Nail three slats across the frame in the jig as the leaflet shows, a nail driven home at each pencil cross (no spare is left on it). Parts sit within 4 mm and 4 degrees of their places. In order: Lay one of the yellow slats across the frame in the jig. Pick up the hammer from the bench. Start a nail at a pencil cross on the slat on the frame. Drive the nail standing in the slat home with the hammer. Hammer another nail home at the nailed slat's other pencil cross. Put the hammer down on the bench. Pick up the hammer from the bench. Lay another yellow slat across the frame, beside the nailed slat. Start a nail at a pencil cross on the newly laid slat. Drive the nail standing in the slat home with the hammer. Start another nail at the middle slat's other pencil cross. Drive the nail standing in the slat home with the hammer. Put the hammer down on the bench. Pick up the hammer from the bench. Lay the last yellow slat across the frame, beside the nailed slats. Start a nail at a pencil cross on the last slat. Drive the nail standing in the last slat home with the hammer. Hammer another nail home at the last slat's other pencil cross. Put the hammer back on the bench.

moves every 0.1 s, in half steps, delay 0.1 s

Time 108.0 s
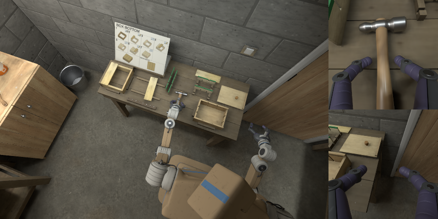C572 R645794320517557580598500479059t500462646i500538647e615798220 L520841378521574564595500469040t500529646i500472647e493795274

L500500498
hold
L500500498
hold
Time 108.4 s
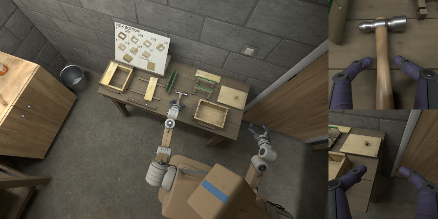C572 R645794320517557580598500479059t500462646i500538647e615798220 L520841378521574564595500469040t500529646i500472647e493795274

L500498498
L498500498
hold
L500500498
